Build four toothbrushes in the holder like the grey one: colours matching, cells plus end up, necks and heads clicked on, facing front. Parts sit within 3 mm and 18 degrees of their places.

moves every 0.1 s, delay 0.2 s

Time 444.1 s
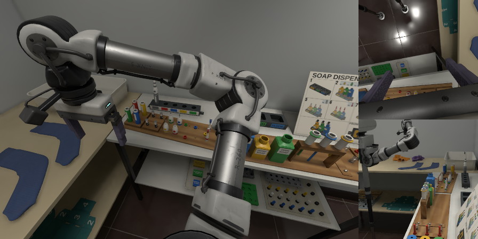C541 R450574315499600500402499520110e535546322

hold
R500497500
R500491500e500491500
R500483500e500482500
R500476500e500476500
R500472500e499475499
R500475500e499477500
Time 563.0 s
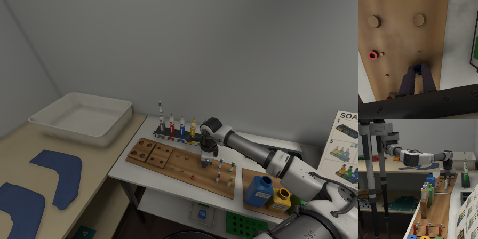C541 R530654349500600500517500598015e587589278

R493468512500499500500
R487459522500498500500
R483454528500495499500
R483452530500491499500
R483452529500488500500
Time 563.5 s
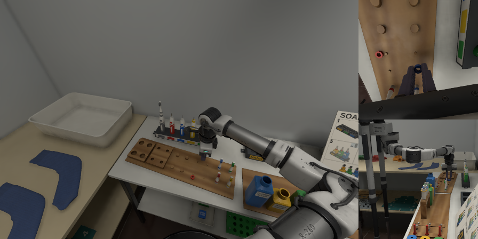C541 R525638357500600500514500599015e584580287

R483452529500486500500
R483453529500485500500
R482457530500484500500
R480468533501482500500
R479481536501482500500
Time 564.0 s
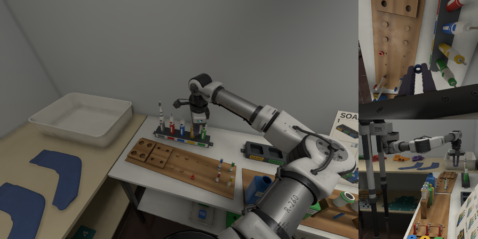C541 R517615370500600499492501600015e573567302

R478495539501485500500
R478505538501489499500
R483510528
R491510516
R497506507
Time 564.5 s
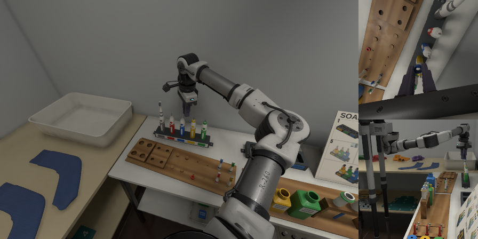C541 R505610389500600500466500594015e558566316

hold
R500501500500500500500
hold
hold
R500500500
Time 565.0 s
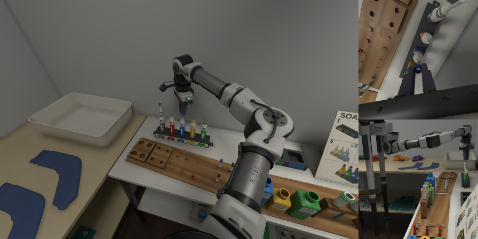C541 R504612391500600500466500594015e556567317

hold
R500504500
R500509500
R500515500
R500517500
R500516500
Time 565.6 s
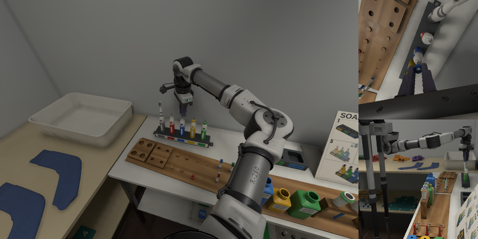C541 R504615391501600500466500594015e557568317

R500512500
R500508500
R500506500
R500504500
hold
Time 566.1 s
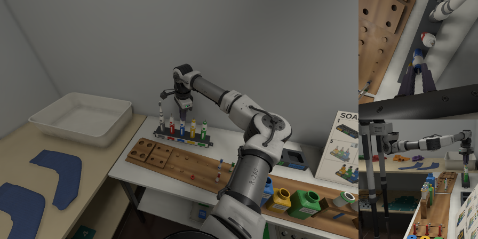C541 R504621391500600500466500594015e557571317

hold
R500502500500500500511
hold
hold
hold
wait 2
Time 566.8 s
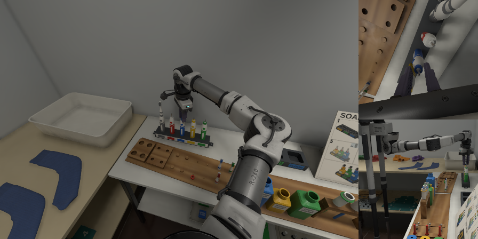C541 R504622391500600500466500594026e558571317

hold
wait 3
R500492500
R500483499500500500503
R501473495
R502470488500499500500e505490495
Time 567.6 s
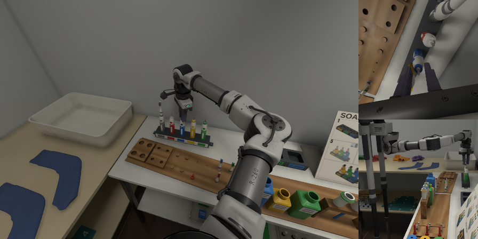C541 R504619391500600500466500594026e557570317

R505476473500495500500e516492486
R507487460499491500500
R508498458499486500500
R507507463499483500500
R506517468499482500500
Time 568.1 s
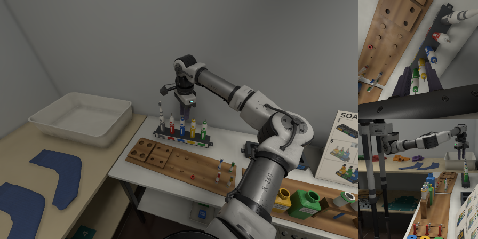C541 R507609377500600501455500589029e566566309

R505523471499482500500
R504525473499481500500
R504525474499481500500
R504525474499482500500
R505526474499482500500
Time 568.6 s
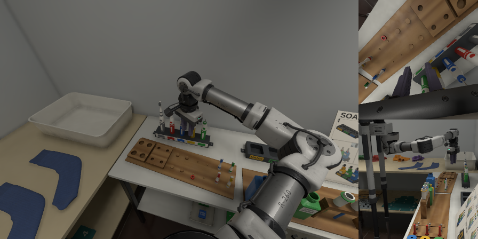C541 R509619362500600500428500570029e575573300

R505527472499482501500
R505529471500482501500
R506532467500483500500
R506535464500484500500
R506534465499489500500e513522473
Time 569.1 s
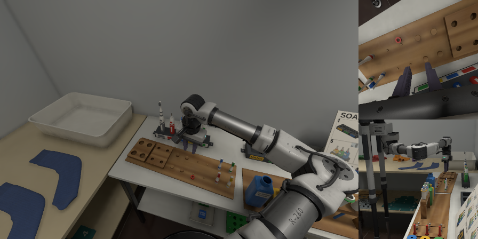C541 R512634347500600501410500543029e583582289

R505530469499493500500
R504522477
R503514486
R501506494
hold
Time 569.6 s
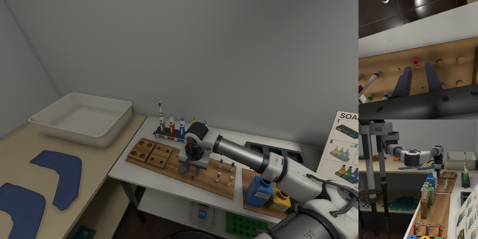C541 R515648334500600500405500532029e587590278

R500500500
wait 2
R501507501
R501514501
R501515500
R501512500
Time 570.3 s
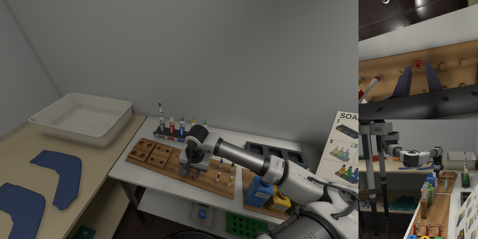C541 R515651333500600500405500533029e587591278

R500506500
hold
hold
R500500500500500500471
hold
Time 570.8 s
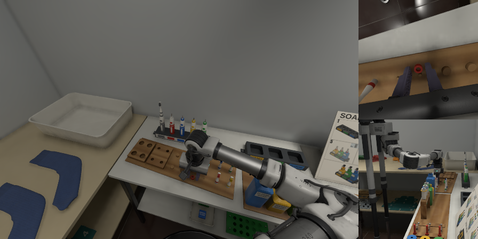C541 R515655333500600500406500533029e587593277

hold
hold
hold
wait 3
R499492501
R498482504
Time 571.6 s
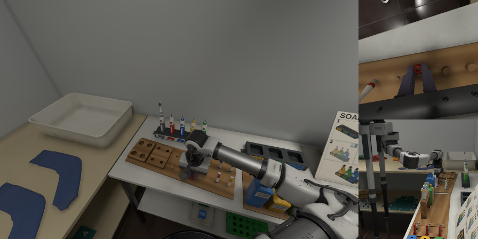C541 R515655333500600500406500533015e587593277

R494473516500501500500
R489467530500503500500
R485464539500508500500e484484536
R484463541501513500500e481485536
R485464538501517500500
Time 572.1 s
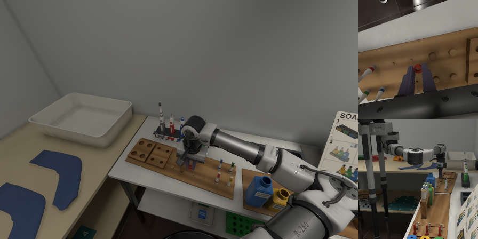C541 R511640344500600500407500538015e583585288

R487466535501519500500
R488471532500519500500
R488473531500519500500
R488473530501519500500
R489473529501520500500
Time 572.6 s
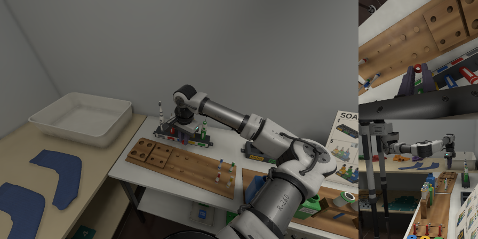C541 R504623361500600499424500565015e573576303

R489473529501520500500
R488474531501519500500
R486478535501519500500
R485484539500518500500
R484495542501514500500
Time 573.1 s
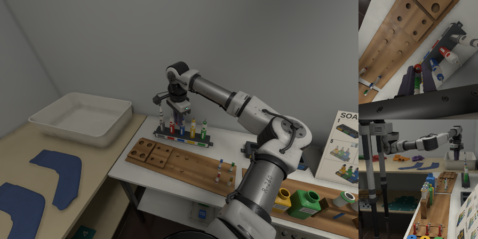C541 R497610377500600500452500588015e561567314

R484504541501510500500
R488509531
R493510519
R498506508501500499500
hold
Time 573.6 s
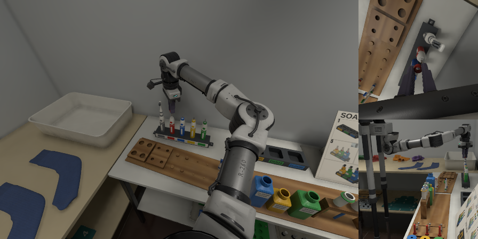C541 R490612394500600499466500594015e547567323

hold
R500501500
hold
hold
R501504500
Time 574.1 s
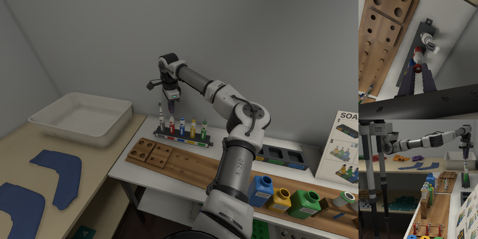C541 R490612395500600500466500594015e546567324

R501509500
R501515501
R501517501
R501516500
R500512500
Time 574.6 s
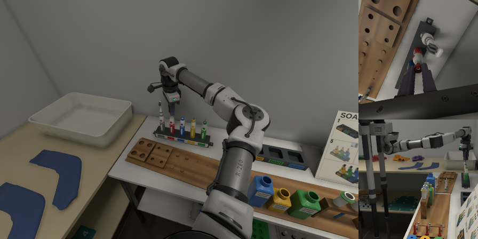C541 R491618395500600500466500594015e547569324

R500509500
R500507500
hold
hold
hold
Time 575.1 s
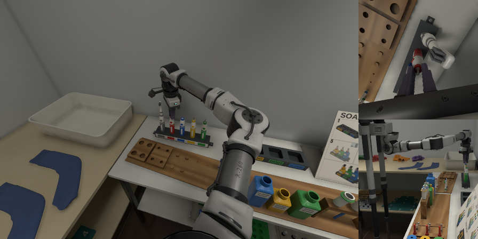C541 R491621395500600500466500594015e547572324

hold
R500501500500500500511
hold
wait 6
R499491500
R500481499
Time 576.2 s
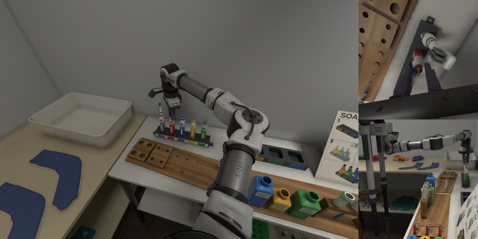C541 R491622395500600500466500594026e547572324

R505472496
R512470490
R525478479500497500500
R536490469500494500500e539500474
R543504464499490500500
